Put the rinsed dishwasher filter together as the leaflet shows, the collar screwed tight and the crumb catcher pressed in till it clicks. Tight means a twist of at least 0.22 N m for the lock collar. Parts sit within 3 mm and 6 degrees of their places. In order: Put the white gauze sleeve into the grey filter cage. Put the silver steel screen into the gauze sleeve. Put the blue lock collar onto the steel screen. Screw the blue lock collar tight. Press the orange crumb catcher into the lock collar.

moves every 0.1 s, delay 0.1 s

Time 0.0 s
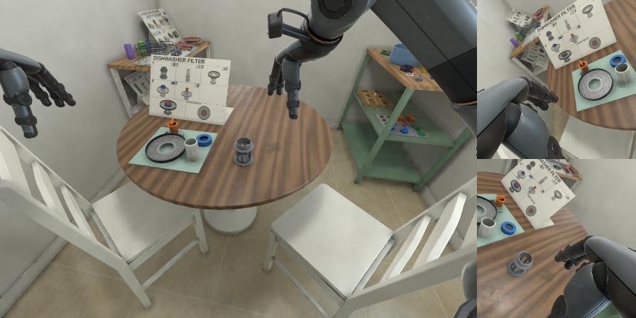C541 R524550356500600500484500599096t517487622i529606624m506607625r482607621e600545303 L407547340500600501516501401096t517513622i529394623m506393625r482393621e372552251 E491541

hold
Le499492494
Le498481486
Le499473482
Le500472480
Le502474484
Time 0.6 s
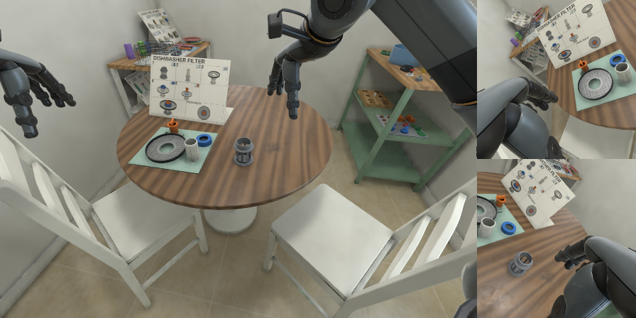C541 R524550356500600500484501599096t517487622i529606624m506607625r482607621e600545303 L407547340500600500516500401096t517513622i529394623m506393625r482393621e372545246 E491541

Le502480486
Le502485489
hold
hold
hold
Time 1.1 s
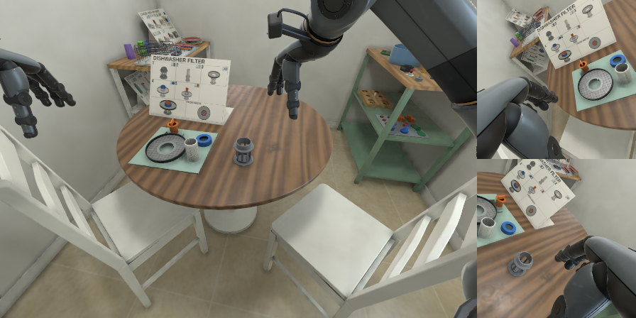C541 R524550356500600500484501599096t517487622i529606624m506607625r482607621e600545303 L407547340500600501516501401096t517513622i529394623m506393625r482393621e373535240 E491541

hold
Re502494497
Re506486492
Re507480489
R500499499e508479487 L500500499
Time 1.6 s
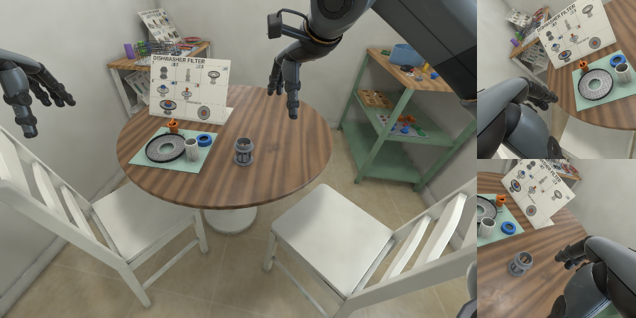C541 R524550356500600499484501599096t517487622i529606624m506607625r482607621e601542301 L407547340500600501516501401096t517513622i529394623m506393625r482393621e373535240 E491541

Re506478487
Re504479488
Re503480488
Re503485490
hold
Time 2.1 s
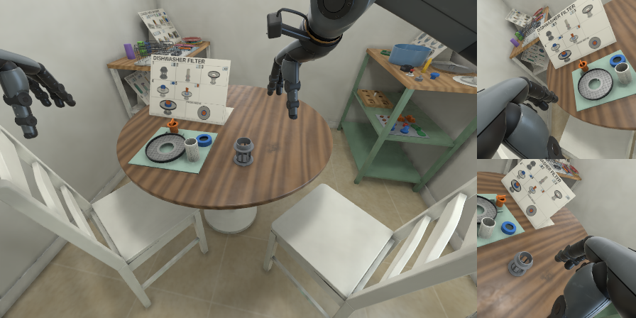C541 R524550356501600499484501599096t517487622i529606624m506607625r482607621e603531295 L407547339500600501516501401096t517513622i529394623m506393625r482393621e373535240 E491541

hold
hold
hold
hold
B502500498
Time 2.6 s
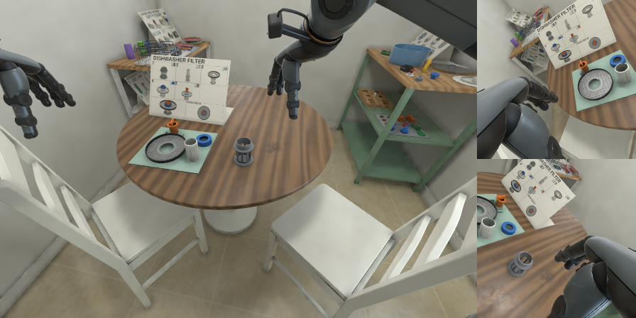C541 R524550356500600499484501599096t517487622i529606624m506607625r482607621e604529294 L407547339500600501516501401096t517513622i529394623m506393625r482393621e373535240 E491541

B509500487
R500500501 B520499471
R502501504 L501502504 B531499454
L502502506 B540498442
L502501505 B546497434
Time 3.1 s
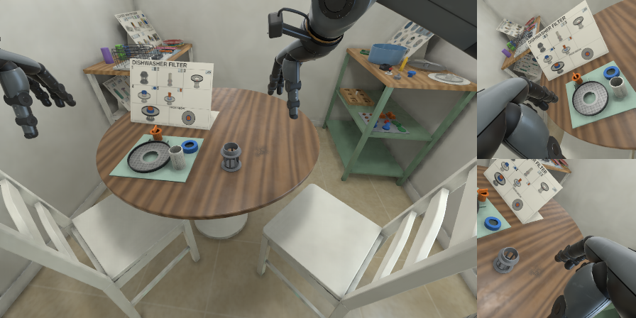C541 R524549356500600500484500599096t517487622i529606623m506607625r482607621e603529294 L408547340500600501516501401096t517513622i529394623m506393625r482393621e373535236 E491541

R501501500 L502500502 B549497429
R502500499 B548497432
B544497439
B537498448
B528499462
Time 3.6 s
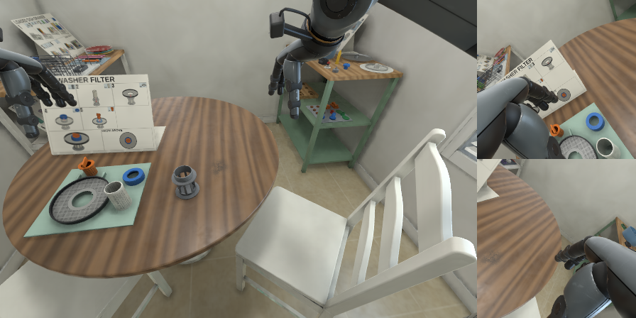C541 R524550356500600499484501599096t517487622i529606623m506607625r482607621e603529293 L408548340500600500516500401096t517513622i529394623m506393625r482393621e373536236 E491541

R499498497 L499498496 B517499478
R498498496
R497498496 L498499495
R498498497
hold
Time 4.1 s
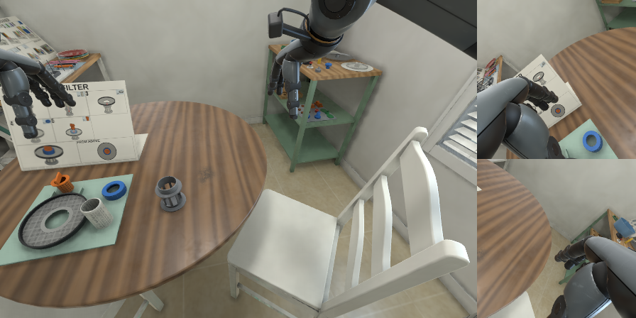C541 R524550356500600499484501599096t517487622i529606623m506607625r482607621e604529294 L407547339500600501516501401096t517513622i529394623m506393625r482393621e373535241 E491541

hold
hold
L500499500
hold
hold
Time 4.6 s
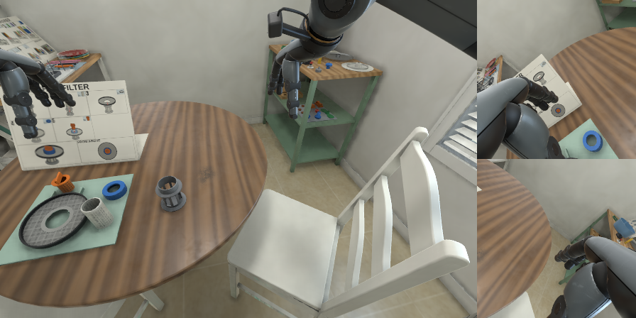C541 R524550356500600499484501599096t517487622i529606623m506607625r482607621e604529294 L407547340500600501516501401096t517513622i529394623m506393625r482393621e373535240 E491541

hold
E505500
E526500
E558500
E592500
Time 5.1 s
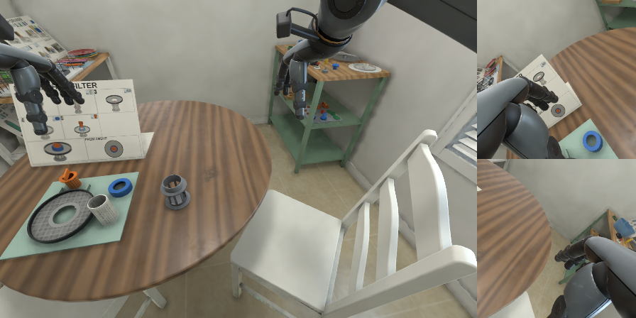C541 R530550355500600499489501599096t517487622i529606623m506607625r482607621e607529288 L413547344500600501511501401096t517513622i529394623m506393625r482393621e373535247 E494541

E615499
E621499
E607499
E577500
hold
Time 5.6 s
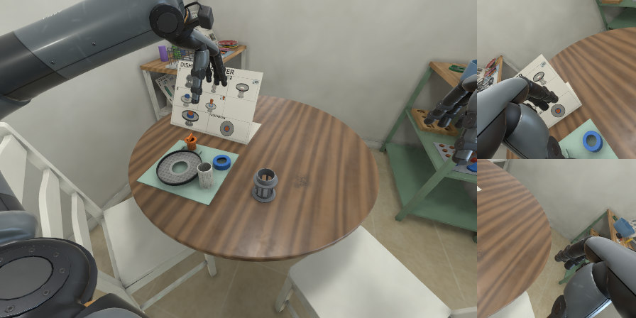C541 R592550318500600499545501589096t517487622i529606624m506607625r482607621e620529220 L488547372501600500455501411096t517513622i529394623m506393625r482393621e401535312 E526541

hold
hold
hold
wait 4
Rr501492501
Rr503463497
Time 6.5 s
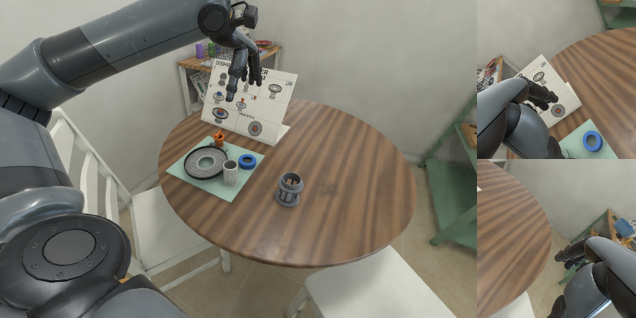C541 R600550308500600499554501584096t517487622i529606623m506607625r482607621e618529208 L502547373501600500446501416096t517513622i529394623m506393625r482393621e410535321 E532541

Rr505438472
Rr504447451
Rr502473455
Rr500494476
hold
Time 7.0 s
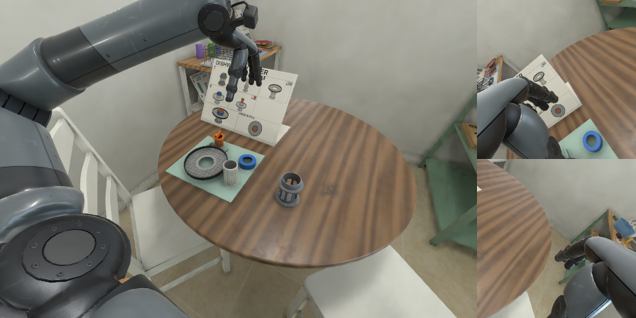C541 R600550308500600499554501584096t517487622i529606623m506607625r487542584e618529208 L502547373501600500446501416096t517513622i529394623m506393625r482393621e410535321 E532541

Rr500500495
Rr500501496
Lr501508501
Lr503537497
Lr505562472
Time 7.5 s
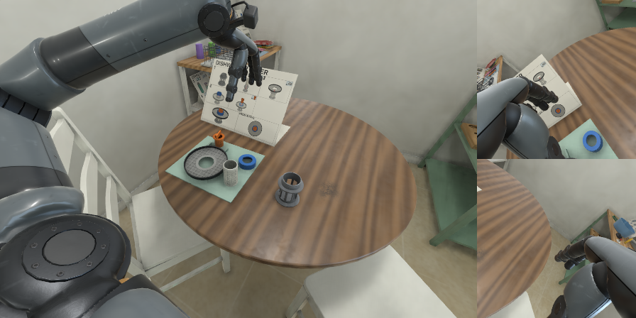C541 R600550308500600499554501584096t517487622i529606623m506607625r487540567e618529208 L502547373501600500446501416096t517513622i529394623m506393625r482395621e410535321 E532541

Lr504554453
Lr501527452
hold
Lr500500491
Lr500500497
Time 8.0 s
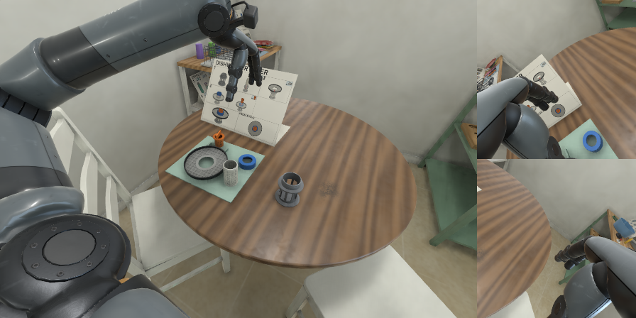C541 R600550308500600499554501584096t517487622i529606623m506607625r487541567e618529208 L502547373501600500446501416096t517513622i529394623m506393625r487460570e410535321 E532541

R498502501501499499500t500505502i499495501m500494500 L499503500500499500500t500495501i499505501m500506500
R494507503503497498500t500511502i499489501m500489500 L498509500500496500500t500489502i499511501m500511500
R489513505505493497500t500511502i499489501m500488500 L497517499500493500500t500488502i499507501m500512500
R485518508508490496500t500510500i499488500m500488500 L496525499500490500500t500495501i500505500m500505500
R482523510510489495500t500510500i499489500m500488500 L495531499500488500500i500503500m500503500
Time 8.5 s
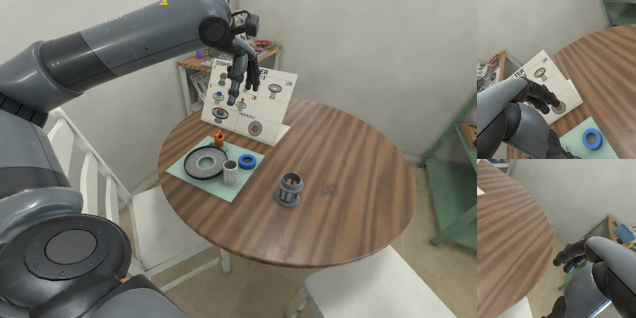C541 R598553309502600503549496587083t517497624i528595625m506597625r487541567e619530207 L501551373501600500451501413085t517505623i528403625m506403625r487460567e409535320 E532541

R480526511511488495500t500510500i499489500m500488500 L494536499500485500500t500502500
R480527512512487496500t500512500i499489500m500488500 L493539499500484500500
R479527512513487497500t500511500i499494500m500494500 L493539499500485500500t500499499
R479527511513487497500t500509500i500495500m500495500 L493539499500485500500t500497499
R479528511513486497500t500501500r500500499 L493540498500484501500t500498500i500501500m500502500r500500499
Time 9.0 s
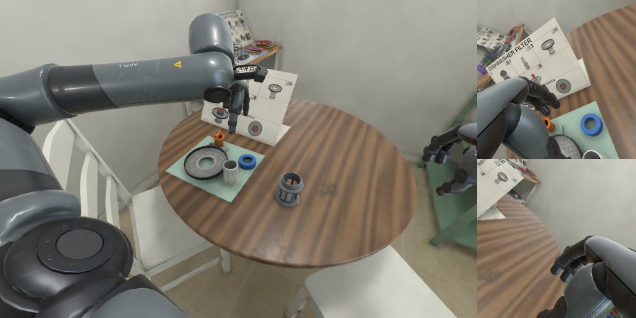C541 R587566316508597525527474593051t517513624i526579625m506580625r487541567e620535203 L498570372501600500476501403081t517503624i528406625m506406625r487460567e406536318 E532541

R480529512513486498500t501511498i499491499m500491498r500500497 L494539499500484501500t500493501i500504500m500505500r500500497
R481530512513487499500t500502500i500498500m500498500r500499500 L494539499500484500500t500499500i500499500m500499500r500500499
R482533511512488499500t500510498i500495499m500495499r500500499 L494537499500485500500i500498500m500498500r500500501
R484536509510489500500t499497500i500503500m500503501r500500501 L495532499500487500500i500498500
R488534506508492500500 L496526499500490500500
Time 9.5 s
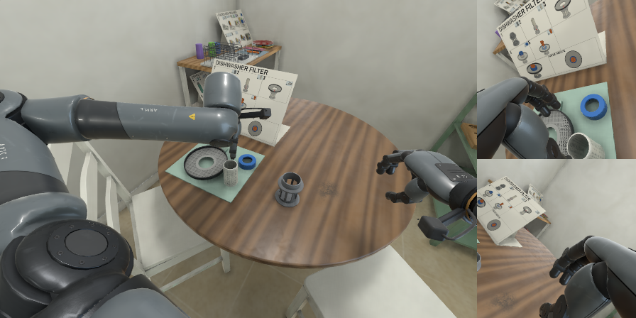C541 R577581323502588548504452588036t517521623i526573624m506574624r487540566e621543202 L495591372500600500505500400076t517499624i528407625m506407625r487460566e407544321 E532541

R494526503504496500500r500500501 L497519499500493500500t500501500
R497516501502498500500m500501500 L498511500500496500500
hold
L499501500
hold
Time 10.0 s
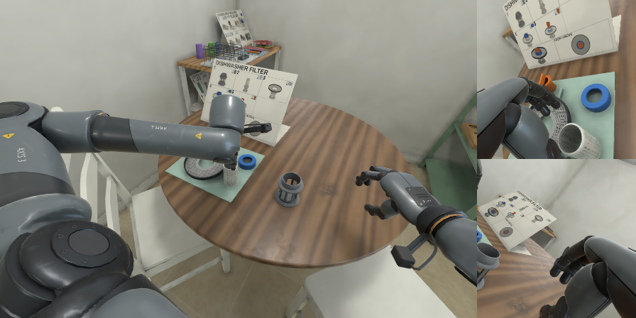C541 R573593325498584555497445584041t517518623i526576624m506576624r487540567e622551204 L493600372501600500517500401078t517501624i528406625m506406625r487460567e408548323 E532541

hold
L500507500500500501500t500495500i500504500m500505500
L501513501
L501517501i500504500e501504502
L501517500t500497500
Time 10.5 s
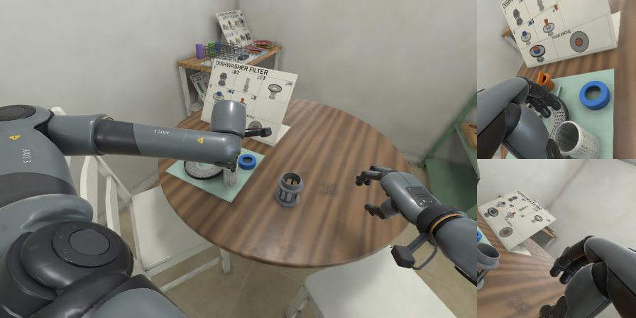C541 R573593325498584555497445584041t517518623i526576624m506576624r487540567e622551204 L493604372500600500516500401070t517497624i528410625m506410625r487460567e409550323 E532541

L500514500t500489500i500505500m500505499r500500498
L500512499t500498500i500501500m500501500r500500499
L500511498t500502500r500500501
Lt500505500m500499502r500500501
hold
